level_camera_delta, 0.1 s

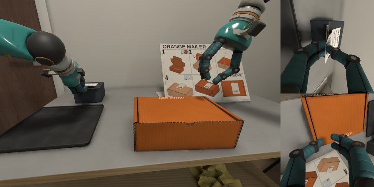R 209 68 350, -38 92 -7, -92 -38 8, 16, tips 0 -17 146, 12 16 147, -12 16 147. L -239 130 485, -11 58 80, -6 -81 58, 0, tips 0 5 143, 12 -8 146, -12 -7 146. Base. Head 10 19. Camera 227, 0 32 95, 100 0 0

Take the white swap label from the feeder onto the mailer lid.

R500500499500500500501t500500500i500500500m500500500 L509475488498501500500t500498499i500500501m500499500 B500500500
